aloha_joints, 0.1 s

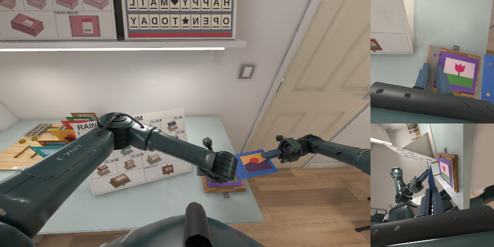R joints 73 48 -117 42 1 101 -38, 460 -311 110, -21 96 -20, 3 -20 -98, 3. L joints 79 0 -103 102 -131 92 113, 400 -67 86, 48 7 -87, 11 -99 -1, 18. Torso joints 433. Base. Head 4 39. Camera 115 6 552, 78 5 -63, 7 -100 0
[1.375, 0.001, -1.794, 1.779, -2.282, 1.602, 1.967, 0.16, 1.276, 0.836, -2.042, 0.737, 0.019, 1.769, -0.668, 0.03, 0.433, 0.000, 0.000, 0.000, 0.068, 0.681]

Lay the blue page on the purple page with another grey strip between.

[1.366, -0.022, -1.797, 1.732, -2.286, 1.585, 1.951, 0.08, 1.276, 0.836, -2.042, 0.736, 0.019, 1.769, -0.668, 0.00, 0.433, 0.000, 0.000, 0.000, 0.068, 0.678]
